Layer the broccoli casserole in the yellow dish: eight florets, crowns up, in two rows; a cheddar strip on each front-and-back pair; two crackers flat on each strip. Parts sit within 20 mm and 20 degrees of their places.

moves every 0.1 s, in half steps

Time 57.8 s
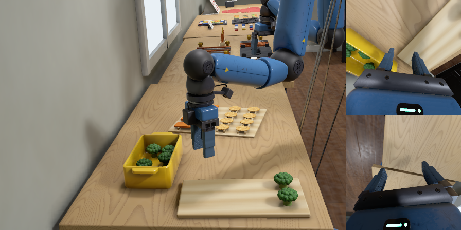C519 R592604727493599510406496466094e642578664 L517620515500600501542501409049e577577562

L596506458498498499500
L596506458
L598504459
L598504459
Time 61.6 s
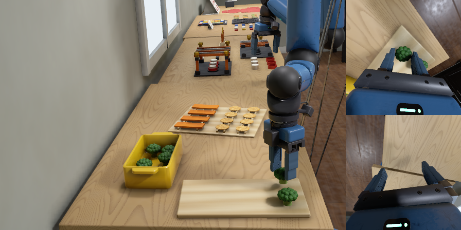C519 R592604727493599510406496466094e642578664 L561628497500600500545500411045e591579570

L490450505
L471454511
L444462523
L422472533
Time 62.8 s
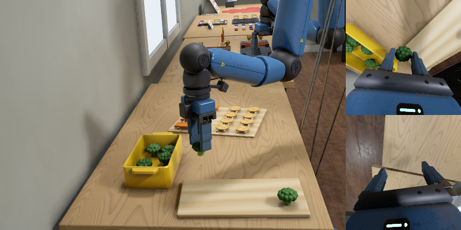C519 R592604727493599510406496466094e642578664 L510616518501600499547499412045e576577562

L402500541502498501500
L405500538
L412500536
L429500529499498502500
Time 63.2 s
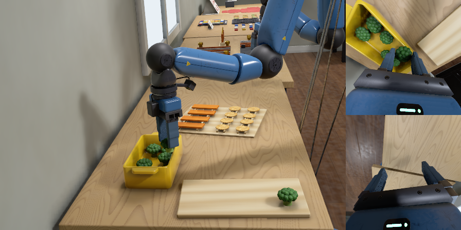C519 R592604727493599510406496466094e642578664 L489616527501600500548500412045e562573559

L449500521
L471498511
hold
L500500500
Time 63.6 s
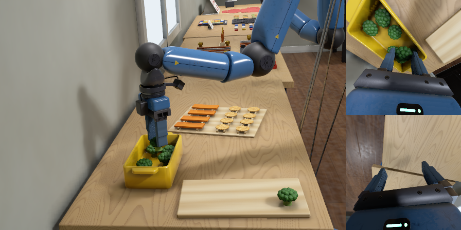C519 R592604727493599510406496466094e642578664 L484616529500600500548499412045e557571559

hold
hold
L501532498
L501562498
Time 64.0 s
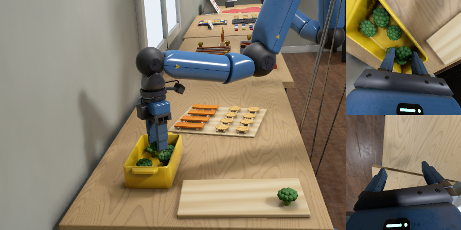C519 R592604727493599510406496466094e642578664 L484621529500600500548500412045e557571559

L503564499
L503552499
L502534501
L500516500
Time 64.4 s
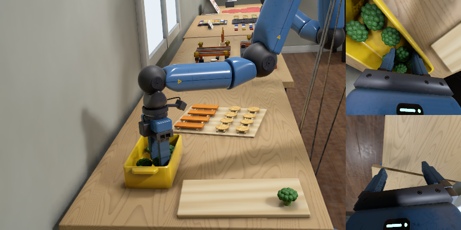C519 R592604727493599510406496466094e642578664 L484631529500600500548500412045e558571559

L500504500
hold
hold
hold
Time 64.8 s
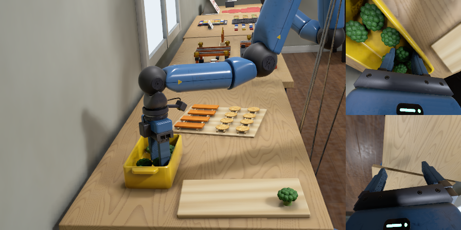C519 R592604727493599510406496466094e642578664 L484631529500600500548500412045e558571559

hold
L500500500500500500504
hold
hold
hold
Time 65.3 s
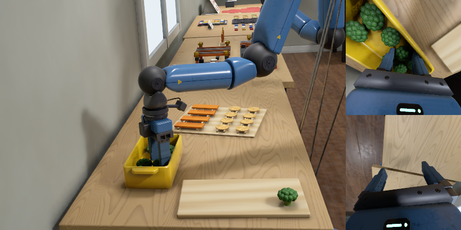C519 R592604727493599510406496466094e642578664 L484631529500600499548499412049e558571559

L500496500
L500480500
L500462500
L505456497
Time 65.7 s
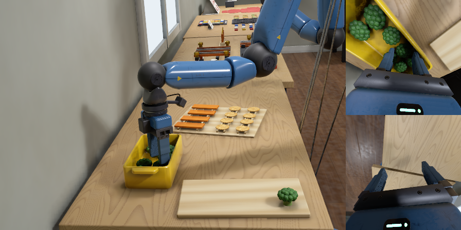C519 R592604727493599510406496466094e642578664 L484627529500600499548500412049e558571559

L511458493
L530470480
L552482465
L571492452
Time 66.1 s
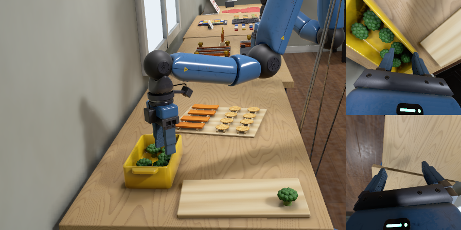C519 R592604727493599510406496466094e642578664 L491620524500600499548500412049e562573559

L582498445
L587500442
L585500442
L584502444501498498500
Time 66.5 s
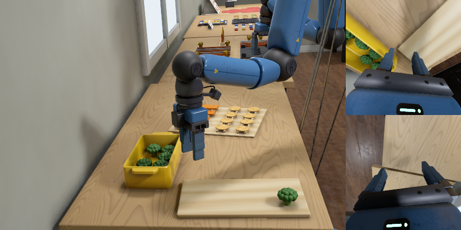C519 R592604727493599510406496466094e642578664 L509620511500600500548500412049e573576558

L584504444
L585504442
L583504441
L585504442
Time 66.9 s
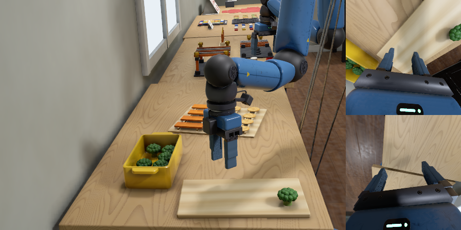C519 R592604727493599510406496466094e642578664 L528621499500600500549500413049e579577558

L585504442
L585504442
L584504444
L577504446
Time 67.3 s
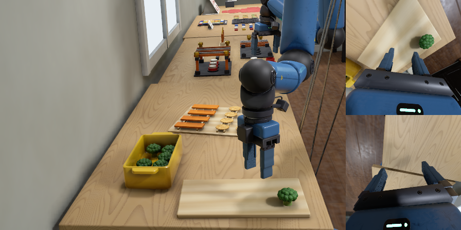C519 R592604727493599510406496466094e642578664 L547622486500600500549500413049e583577556

L569502451
L552500463
L535500476
L516500489
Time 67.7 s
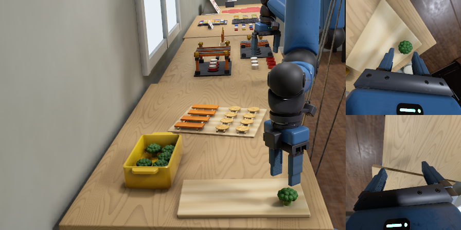C519 R592604727493599510406496466094e642578664 L559622478500600500549500413049e585576552

hold
L500498500
hold
L500502500500500500506
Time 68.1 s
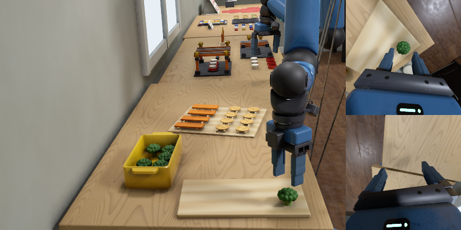C519 R592604727493599510406496466094e642578664 L560622477501600500549500413049e585576552

L500520500
L500538500
L500540500
L500534500
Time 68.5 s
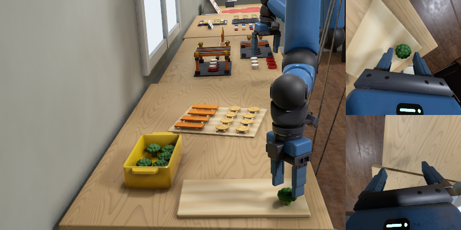C519 R592604727493599510406496466094e642578664 L560630477501600500549500413055e585576552

L500522500
L500512500
L502506501
hold
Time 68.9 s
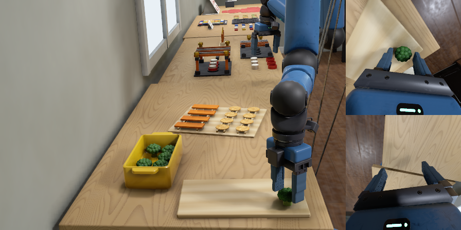C519 R592604727493599510406496466094e642578664 L560632477500600500549500413055e585576553

hold
hold
L499500502500500500497
L499500502500500500496
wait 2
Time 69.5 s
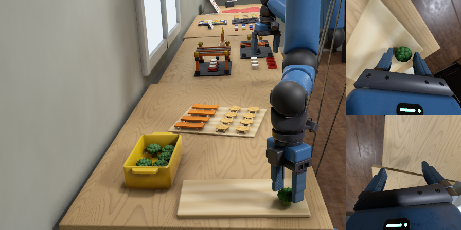C519 R592604727493599510406496466094e642578664 L560632477500600500549500413051e585576553

L500500500500500500497
hold
L500498500500500500497
hold
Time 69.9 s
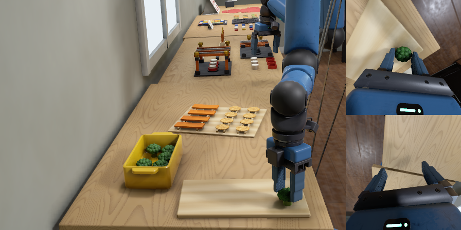C519 R592604727493599510406496466094e642578664 L560632477500600500549500413045e585576553

L500500500500500500497
hold
L501488498
L501468498
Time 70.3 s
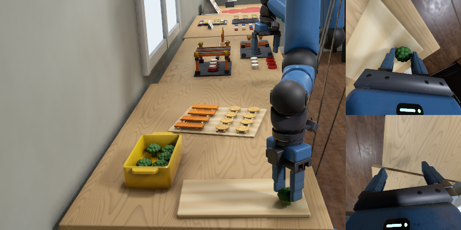C519 R592604727493599510406496466094e642578664 L560631477500600500549500413044e585576553

L497454503
L491448508
L474452521
L451462539
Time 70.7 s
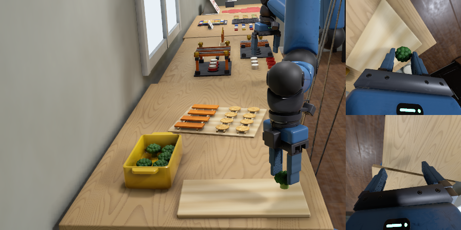C519 R592604727493599510406496466094e642578664 L557621479500600500549500413044e584576553

L434474554
L423482561
L419488566
L417494565
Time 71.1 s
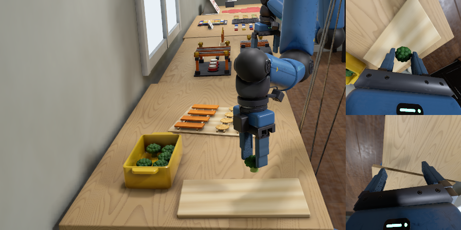C519 R592604727493599510406496466094e642578664 L541616492501600500549499413044e582577558

L419498566
L419500566
L417500565
L417500565
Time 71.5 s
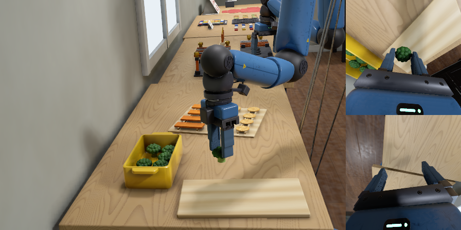C519 R592604727493599510406496466094e642578664 L522616507501600500549499413044e578577560

L417500565
L417500565
L417500565
L418500563
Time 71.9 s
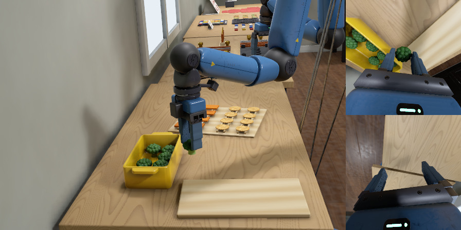C519 R592604727493599510406496466094e642578664 L507616520501600500549499413044e571576561

L418500563
L417500565
L420500564
L426498558
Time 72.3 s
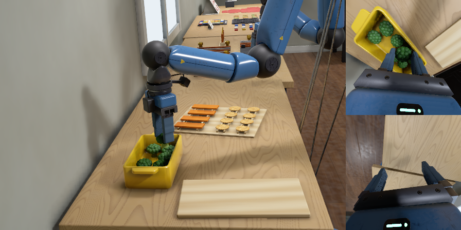C519 R592604727493599510406496466094e642578664 L486616536501600500549499413044e560572562

L440498547
L457500534
L477500520
L491498508
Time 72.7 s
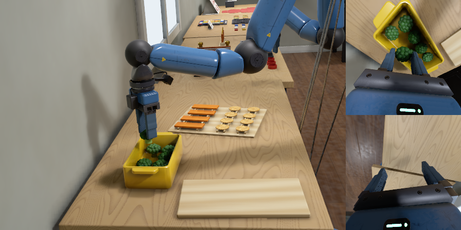C519 R592604727493599510406496466094e642578664 L476616544501600500549500413044e552569563

hold
L500498500500502500500
hold
hold
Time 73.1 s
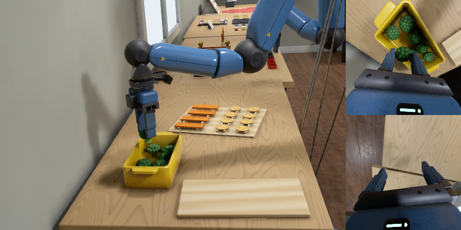C519 R592604727493599510406496466094e642578664 L476616544501600500548500412044e552569563

L503532499
L504562499
L504566499
L500554500
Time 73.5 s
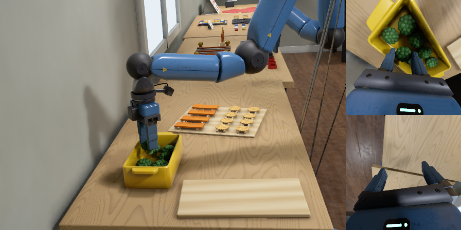C519 R592604727493599510406496466094e642578664 L476627544501600500548500412044e553570563

L500534500
L500516500
hold
hold
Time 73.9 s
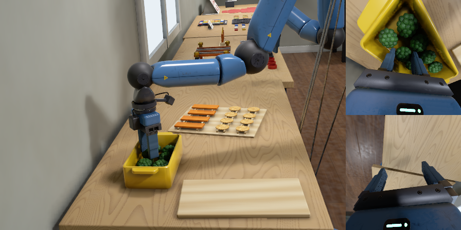C519 R592604727493599510406496466094e642578664 L476632544501600500548500412044e553570563

hold
hold
L500500500500500500504
hold
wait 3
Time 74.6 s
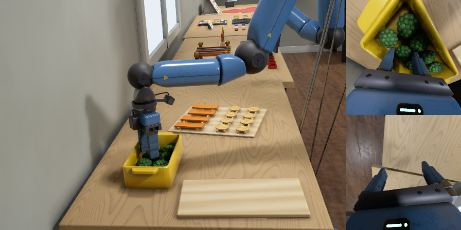C519 R592604727493599510406496466094e642578664 L476632544501600500548500412048e553570563

hold
L500488500
L500468500
L500448500
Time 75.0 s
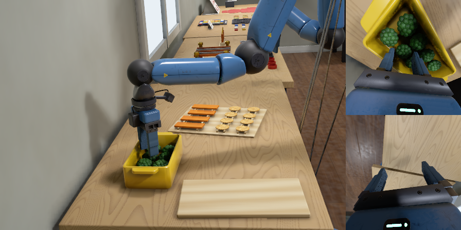C519 R592604727493599510406496466094e642578664 L476628544501600500548500412048e553570563

L502436501
L504440508500502500500
L510456520500508500500
L520474542500516500500
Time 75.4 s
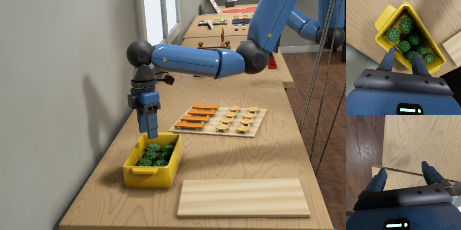C519 R592604727493599510406496466094e642578664 L477616546500600500546500411048e554570564

L530488567500524500500
L537496584500530500500
L541498592500534500500
L542498594501536498500
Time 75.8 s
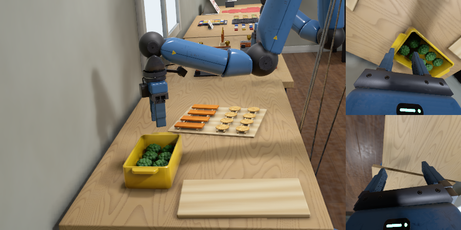C519 R592604727493599510406496466094e642578664 L485614564500600499525499403048e562574570

L542500594503534499500
L542508594502534501500
L543518592500534500500
L542530590501534498500
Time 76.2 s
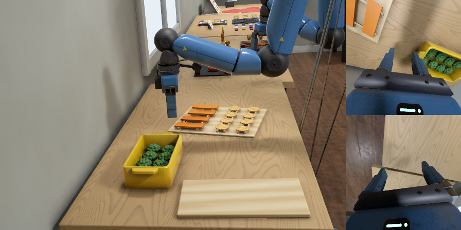C519 R592604727493599510406496466094e642578664 L494616585500600499499499400048e571576575

L539542587503532499500
L535546583502530501500
L535542579500528500500
L530528567500524500500
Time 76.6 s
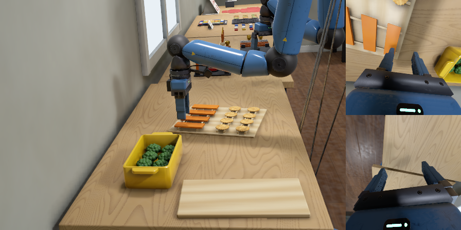C519 R592604727493599510406496466094e642578664 L503625603500600499475499403048e577577578

L522514547503518499500
L514506528503510499500
L505502510502504501500
hold
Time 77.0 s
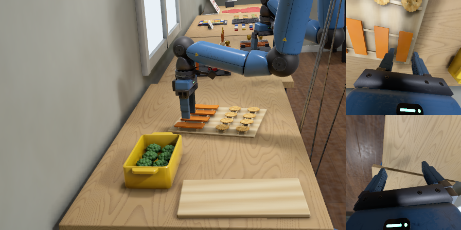C519 R592604727493599510406496466094e642578664 L506628610500600500466500406048e579578579

hold
hold
L499518502500500500497
L501536503500500500497
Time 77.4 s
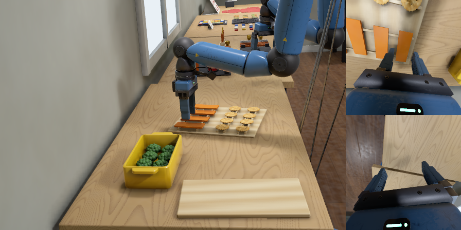C519 R592604727493599510406496466094e642578664 L506629610500600500466500406048e579578578

L502538501
L500530500
L500520500
L500512500
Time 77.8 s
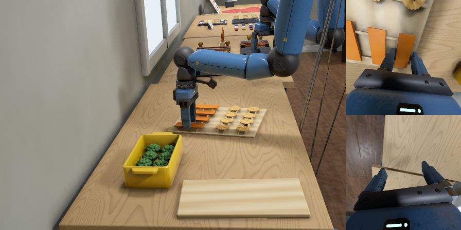C519 R592604727493599510406496466094e642578664 L506636611500600500466500406045e579578578

L500506500
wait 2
L500500500500500500497
L500500500500500500496
hold
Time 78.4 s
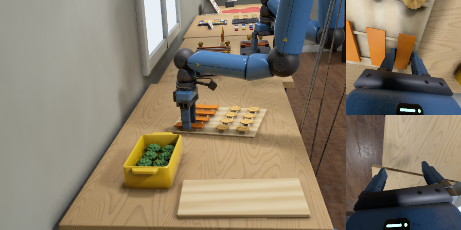C519 R592604727493599510406496466094e642578664 L506637611500600500466500406045e579578578

hold
hold
L500498500500500500497
hold
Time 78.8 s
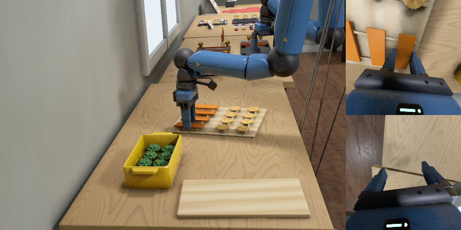C519 R592604727493599510406496466094e642578664 L506637611500600500466500406038e579578578

L500500500500500500497
hold
hold
L500496500500500500496
L500480500500500500508
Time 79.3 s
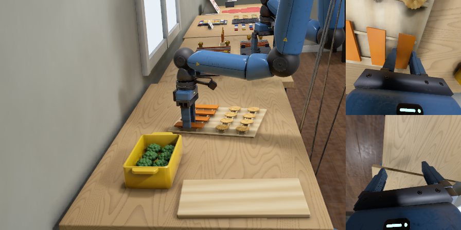C519 R592604727493599510406496466094e642578664 L506636611500600500466500406037e579578578

L499462497
L494444485500498500500
L489436471
L479450449500496500500
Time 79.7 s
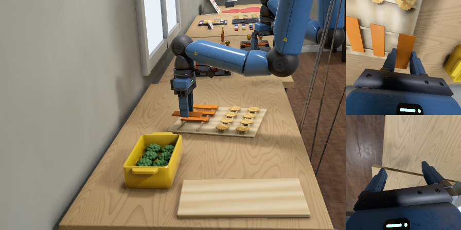C519 R592604727493599510406496466094e642578664 L504624606500600501467500405037e578578578

L471470429498492499500
L465486415498490499500
L461496409500492500500
L461500407500492500500
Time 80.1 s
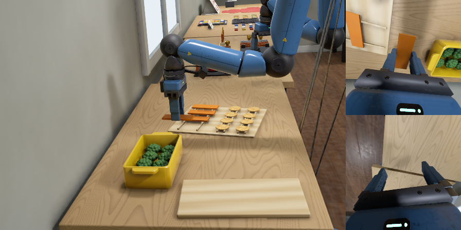C519 R592604727493599510406496466094e642578664 L496622587500600501474501404037e575577576

L462500405498492499500
L462500405497492501500
L461500407499490502500
L463500414500492500500
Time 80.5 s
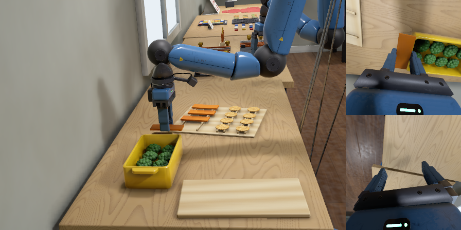C519 R592604727493599510406496466094e642578664 L489622569500600501480501402037e567575572

L469500422498494499500
L477500442497494501500
L485498463
L493498483500498500500
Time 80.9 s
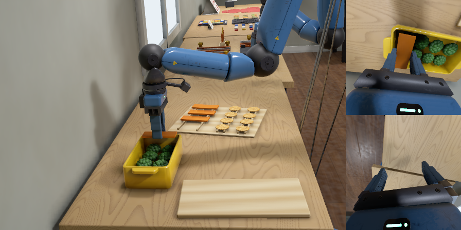C519 R592604727493599510406496466094e642578664 L483622555500600500484500401037e562573568

L497498495
hold
hold
L500524500
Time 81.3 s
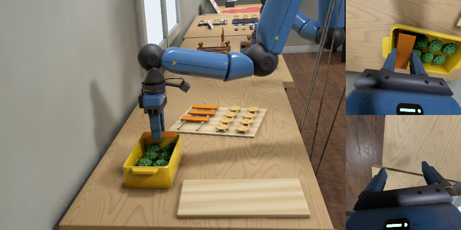C519 R592604727493599510406496466094e642578664 L483622555500600500484500401037e561573568

L502546501
L502538501
L499516502
L499504502
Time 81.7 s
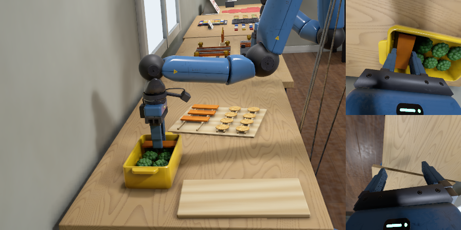C519 R592604727493599510406496466094e642578664 L483629555500600500484500401037e562573568

L500500500
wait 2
L500500500500500500510
L500500500500500500504
hold
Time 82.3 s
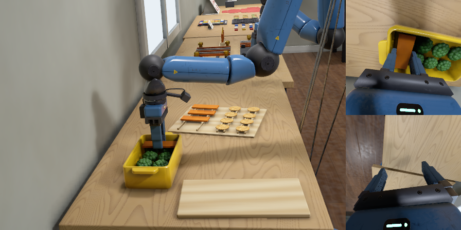C519 R592604727493599510406496466094e642578664 L483629555500600500484500401044e562573568

hold
L502488501
L502468501
L504460508
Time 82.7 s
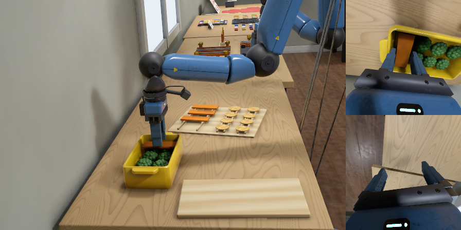C519 R592604727493599510406496466094e642578664 L483626555500600500484500401041e562573568

L506464519500502500500
L515474543500504500500
L527486570500504500500
L538494589500506500500
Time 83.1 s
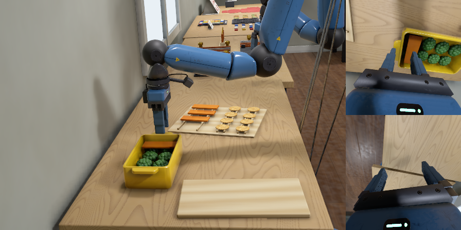C519 R592604727493599510406496466094e642578664 L487620564500600500482500402041e565575571

L539498597500508500500
L541502600500508500500
L541506600501506498500
L541512598501506498500
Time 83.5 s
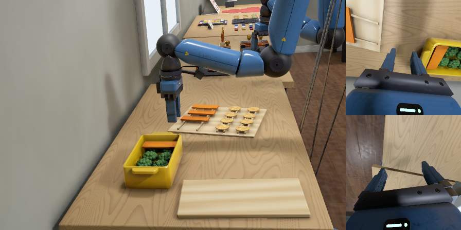C519 R592604727493599510406496466094e642578664 L496621586500600499477499403041e573577575

L539518597502508501500
L539522597502508501500
L539522599501506498500
L537520597501506498500
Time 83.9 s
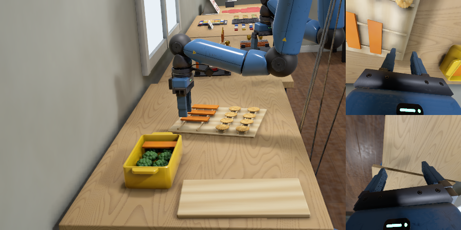C519 R592604727493599510406496466094e642578664 L504625608500600499471499404041e577577579

L535516590502508501500
L530510575502506501500
L520506553
L511502531503502499500
